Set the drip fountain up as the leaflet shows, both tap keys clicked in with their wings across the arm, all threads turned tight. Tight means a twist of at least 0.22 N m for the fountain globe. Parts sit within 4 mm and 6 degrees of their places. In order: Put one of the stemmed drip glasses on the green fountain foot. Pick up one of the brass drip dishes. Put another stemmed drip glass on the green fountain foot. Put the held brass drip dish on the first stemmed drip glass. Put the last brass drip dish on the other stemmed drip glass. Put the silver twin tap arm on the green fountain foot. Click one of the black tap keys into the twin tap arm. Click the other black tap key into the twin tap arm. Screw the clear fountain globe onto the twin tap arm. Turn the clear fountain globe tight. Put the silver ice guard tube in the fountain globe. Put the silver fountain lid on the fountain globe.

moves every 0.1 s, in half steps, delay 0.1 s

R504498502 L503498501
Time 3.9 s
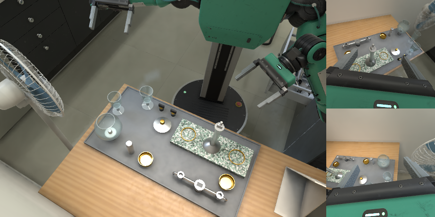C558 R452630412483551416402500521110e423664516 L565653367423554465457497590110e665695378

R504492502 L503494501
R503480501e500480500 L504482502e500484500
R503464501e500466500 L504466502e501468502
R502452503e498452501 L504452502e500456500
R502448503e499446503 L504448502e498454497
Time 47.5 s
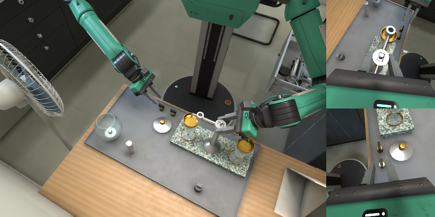C558 R493712399562571466453499412028e405644488 L546680352432571519527500596037e654675390

hold
hold
R512510497 L501498504500500500519
R520524491
R520534491 L502500501
R515534494
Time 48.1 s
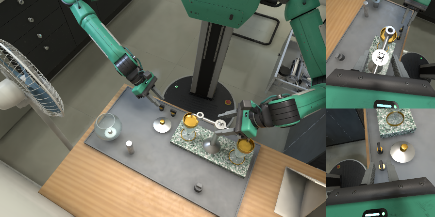C558 R496717397562571466453499412028e406647484 L546680352432571519527500596056e654675391

R508528498
R502518501
hold
R501500504502500500500
R500498502502500500472
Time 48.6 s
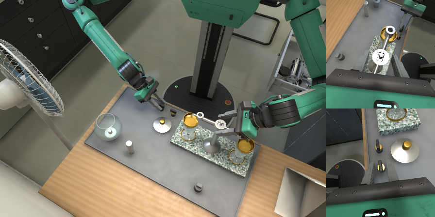C558 R497721397562571467453500412028e408649483 L546680352432571519527500596056e654675391

hold
hold
hold
hold
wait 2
R500478502500502500500 L500476502
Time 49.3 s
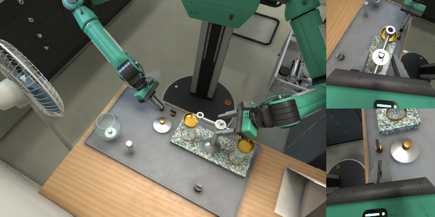C558 R497721396562571467453500412007e408649483 L546680352432571519527500596056e654675391

R494454501500506500500 L499454504
R475436500498518500500 L488444517497504495500
R456430498498530500500 L473444533495506489500
R444428497500534500500 L451462553494506485500
R435430497500536500500e483458547 L436484567492508483472
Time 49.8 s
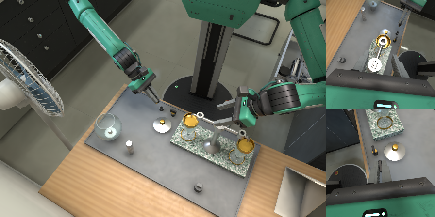C558 R488705396554571455436500423007e403640492 L540668358438576519530501595056e648669384

R431430496500538500500 L431506573491508482500
R431432496500538500500 L434522574493508481500
R429434497500538500500 L437538571493508481500
R433436496500536500500 L442548566492506483500
R446448497500530500500 L447560560492506483500
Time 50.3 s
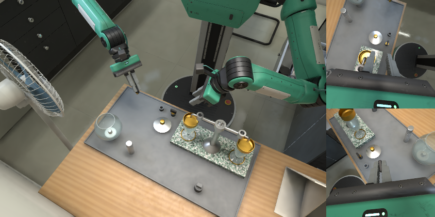C558 R468686394535571439413500451007e400632506 L522676378454587517537502593028e629669379

R461460499498522500500 L454570555494508483500e435524506
R480478501 L462580546494508483500
R496494501 L468586539492508483500
R502498500500502502500 L478592528491508482500
L488594519494508483500
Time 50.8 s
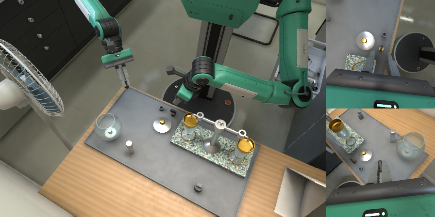C558 R462681394528570435408500460007e400630510 L511699389471595513544501590028e615675381

R504498501500500500500 L497580511495506487500
L503556503496504491500
L503526503
L502506501
L502498501
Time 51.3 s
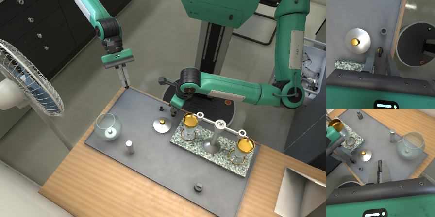C558 R463681394528570435408500460007e400630509 L510712391478597511548500588028e613678383

hold
L502500501
L500514502
L499528502
L499534504
L500532502e497516513
L500524502
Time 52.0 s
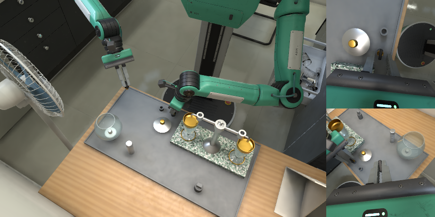C558 R463681394528570435408500460007e400630509 L509719391479597512548500588028e613681386

L502516501
hold
hold
L502498501500500498472
hold
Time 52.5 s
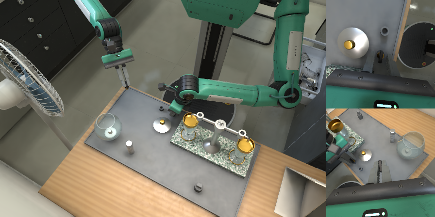C558 R463681394528570435408500460007e400630509 L509722391479597512548500588025e613682386

hold
hold
hold
hold
hold
L505480503499498502500
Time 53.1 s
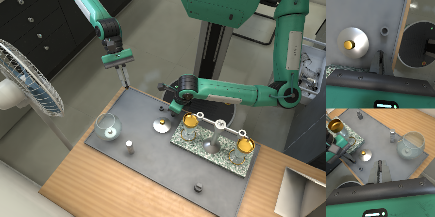C558 R463681394528570435408500460007e400630509 L509722391479597512548500588007e613682386

L508460506499494502500
L522450513500484500500
L537450518502474500500
L548448509502468500500
L554446495500466500500
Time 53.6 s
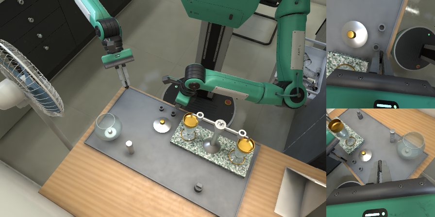C558 R463681394528570435408500460007e400630509 L516709394477597507530500595007e619680385

L556446484500466500500
L555448480500466500500
L553446474500464500500e534490498
R506496501 L552448471502464500500e534486496
R524490490500508500500 L553452466501464498500e543462483
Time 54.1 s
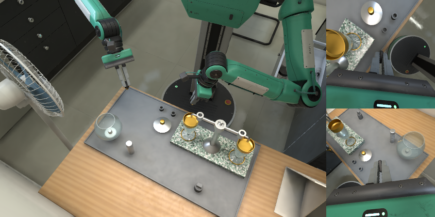C558 R463681394528570435408500460007e400630509 L531695387475597499496500600007e630677384

R548482476500518500500 L553452464500466498500e546452478
R569474462500526502500 L552452460500466500500e545454483
R582468455500530502500 L552454458500464500500e550450484
R586466454498532500500 L551454457500464500500e544450487
R586468456498534500500 L551456457500466500500e540462494
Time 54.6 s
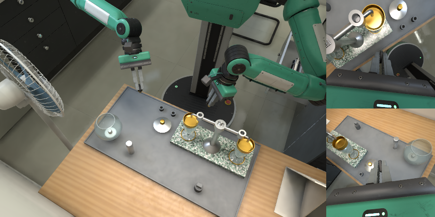C558 R481675384512571430401500483007e404635483 L545682376478597491463500593007e643663379

R588468456500534500500 L551456455500466500500e544454493
R588470456500534500500e575504354 L550458453500464500500e542450494
R588472456500534500500e586500364 L548460451500464500500e533464498
R588472458500534500500e600498370 L545462448500464500500
R586476458500532500500e608498385 L542464444498466500500e523470501
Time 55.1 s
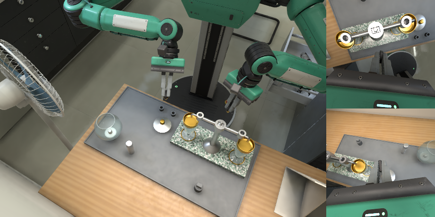C558 R505667371489571430401500516007e426637444 L558671361482597485434499575007e654652378

R588480458500532500500e612490396 L537468441498466500500e524456496
R588486458500532500500e617460405 L532478437500464500500e513464495
R585492461498530500500e614432418 L523486435500466500500
R563508472498524500500e591440445 L510500448498474500500
R537520485500518500500e562466468 L498508466498482500500
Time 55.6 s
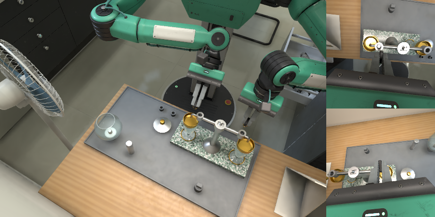C558 R528665359469570436410499543007e456625421 L566667344487597480414499551007e657646377

R515512494500510498500e528490487 L492506485498490499500
Re509500496
Le498500499
hold
hold
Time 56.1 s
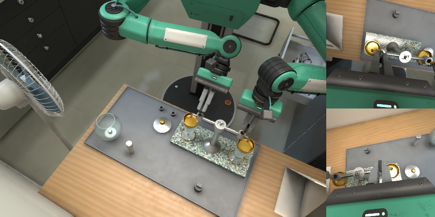C558 R530667358467571438412500547007e460622419 L565668342489597478412500547007e655645377

hold
R499498502
R497498503 L497496503
R495498505 L495496503
hold
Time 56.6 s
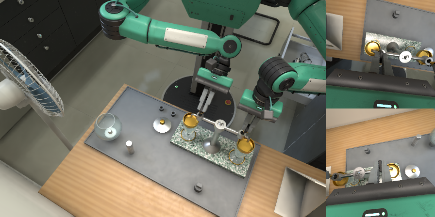C558 R530667358467571438412500547007e459623419 L565668342489597478412500547007e655646377

hold
R499498502
hold
R498500500500498500500 L497500505
R498502500 L496504507502500500500
R498504500500498500500 L496508509
R500508500 L499508506
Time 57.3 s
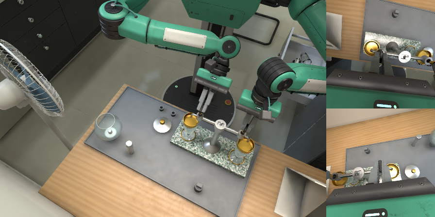C558 R530668357467571437411500546007e459623419 L564669342489597479412500547007e655646377

R500510502 L500510502500498500500
R499512504 L499512502
R499514504 L499514504
R499514502 L499514504
R499516502 L499516502
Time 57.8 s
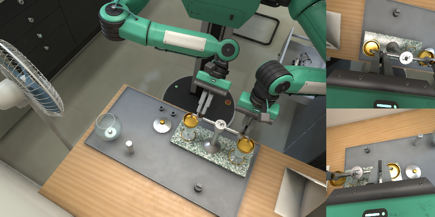C558 R530671357467570437411500546007e459625419 L564673343489597479411500546007e656648377

R499516502 L499516502
R499516502 L499516502
R499518502 L499518502
R499518502
L499512502
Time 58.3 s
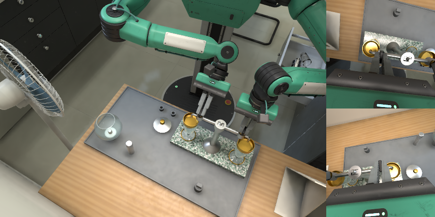C558 R530673357467570436411500546007e459626419 L564674343489597479411500546007e656648378

L499510502
hold
hold
R499506502 L499504502
R499500502504500499517 L499500502502500500517
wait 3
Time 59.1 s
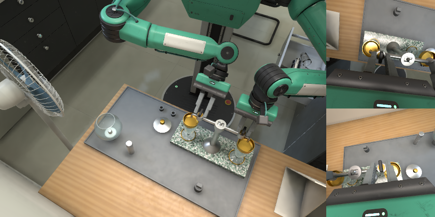C558 R530674357467571438411500546024e459626419 L564675342489597480411499546024e656649378

hold
hold
hold
hold
R499476502 L499476502
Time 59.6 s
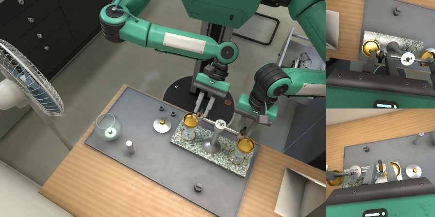C558 R530673357467571438411500546024e459626419 L564675342489597480411499546024e656648378

R495454503500498500500 L498454500498502500500
R479452505506490501500 L494450493497512505500
R460464506513480503500 L492458483496522507500
R439478503517474502500 L489466466492528510500
R425492504519470503500 L489472455491532515540
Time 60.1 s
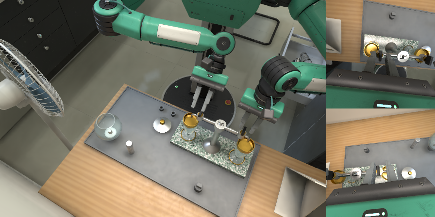C558 R524664358473575439407495536024e449620424 L563664339482596478417497556024e656644377

R418500504519468503500 L490476451491532515540
R419504506521470503540 L490478451491532515532
R419510507521470503540 L489480449489534515500
R419512506519470503540 L490482449489534515500
R419514506519470503540 L490482451491532513500
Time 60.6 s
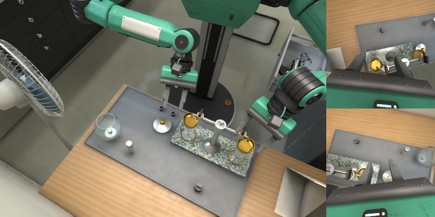C558 R502665358487585450401488506062e429619439 L560658324462590480440493580070e656644377

R421516507521468503524 L488484451491532513500
R419518507521470503500 L488484451491532515500
R419518507520470505500 L490484451491534515500
R421520507520468505500 L490484451489534515500
R421522507521468503500 L490484451489532515500
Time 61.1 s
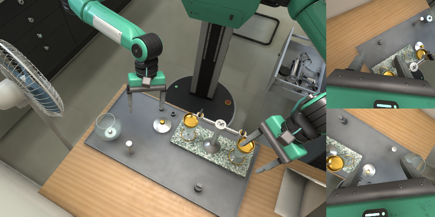C558 R479671360496594465404486474094e419620451 L557654310445583488470494595070e650644374

R421524507521470503500e485502516 L490488453491532513500
R419524507519470503500 L491488455491532513500
R421528507519470503500 L493490465492526510500
R424532508522470505500 L496492474494518508500
R428534508520470505500 L497494488497510505500
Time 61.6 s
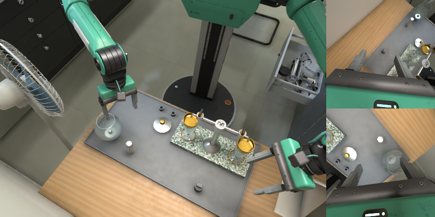C558 R457678361501599484417492445094e417622455 L555652297434575499498499600070e639641371

R434538508519470503500
R452538508515476502500
R474532504511482503500
R488518503 L502498501
hold
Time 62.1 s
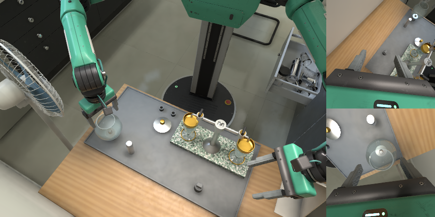C558 R444688362500600500432500427094e418625453 L554651296433574501501500600070e639641370

hold
hold
R499498502500500500500
R500500502
hold
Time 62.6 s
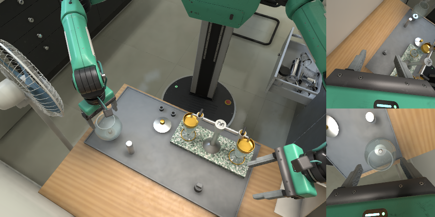C558 R443689362500600500432500427094e418625452 L555651296433574501501500600070e639641370

L503498503
hold
hold
hold
R497518505
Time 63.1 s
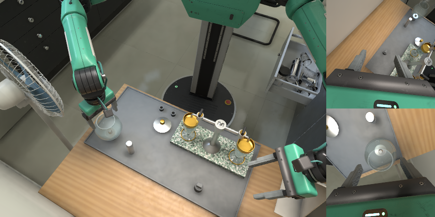C558 R444689362500600500432500427094e418625452 L555651296433574501501500600070e639641370

R498538507
R498538507
R499524504
R501510504
hold
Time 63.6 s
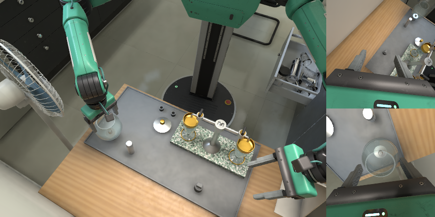C558 R443697363500600500432500427094e418629453 L555652296433574501501500600070e639641370

R500498502
R500498502500500500468
hold
hold
hold
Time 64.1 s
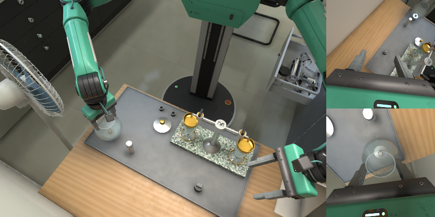C558 R443697363500600500432500427071e418629453 L555651296433574501501500600070e639641370

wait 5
R502500501
hold
hold
R503478503500498500500
R507454502500494500500
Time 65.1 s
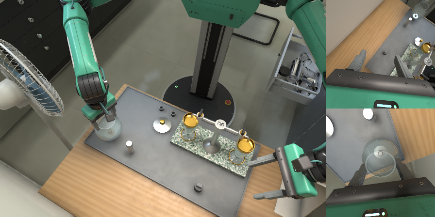C558 R443696363500600500432500426071e418628453 L555652296433574501501500600070e639641370

R520430499500482498500
R537418499500470498500
R553418497498464500500
R563426495498462500500
R568432493500462500500e528466464
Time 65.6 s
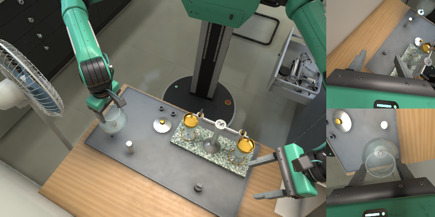C558 R455676362500600500455500411071e420620449 L555651296433574501501500600070e639641370

R568436493500464500500
R570436493500464500500
R575440494500462500500
R577442493498462499500
R577444493500464498500
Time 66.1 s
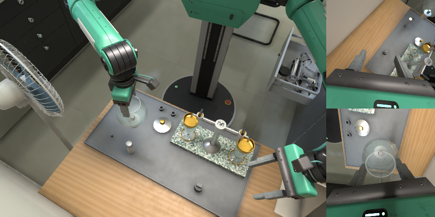C558 R475660359500600500490500401071e428611441 L555652296433574501501500600070e639641370

R577446493500464500500
R577448493500462500500
R579448493498462499500
R579450495498464500500
R581452494500464500500
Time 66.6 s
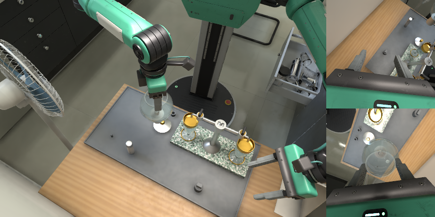C558 R497646356500600500526500403071e441605431 L555652296433574501501500600070e639641370

R582454492500464498500
R581458493500464498500
R583458494498462500500
R585462493498462500500
R585466493500462500500
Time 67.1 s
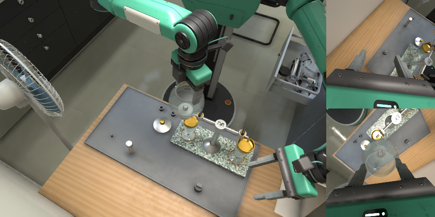C558 R521636353501600500558500419071e459599422 L555652296433574501501500600070e639641370

R587472493500464498500
R589480493500464498500
R585498493500464500500
R577514495498464500500
R551530498498470500500
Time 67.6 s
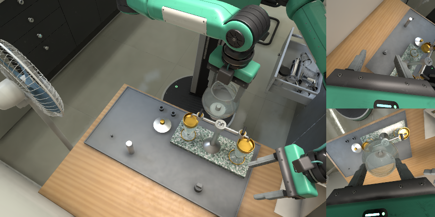C558 R545634350501600501583500445071e480597415 L555652296433574501501500600070e639641370

R521536501500480500500
R505522503500490498500
hold
hold
hold
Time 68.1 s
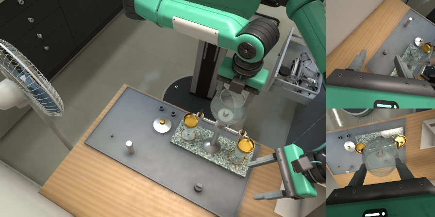C558 R548639349501600500588499453071e481600414 L555652296433574501501500600070e639641370

hold
hold
R495496505
hold
hold
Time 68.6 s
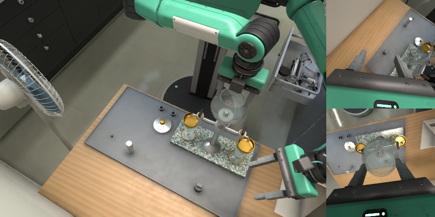C558 R548639350501600500588499453071e481600414 L555652296433574501501500600070e639641370

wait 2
R499498502
R497502503
R497506503500500502500
R497506503
R499506504
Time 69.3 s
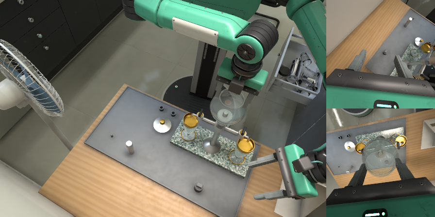C558 R547641349500600501588500453071e481601414 L555652296433574501501500600070e639641370

R499508504
R497508505
R497506505
R499506502
R499506504
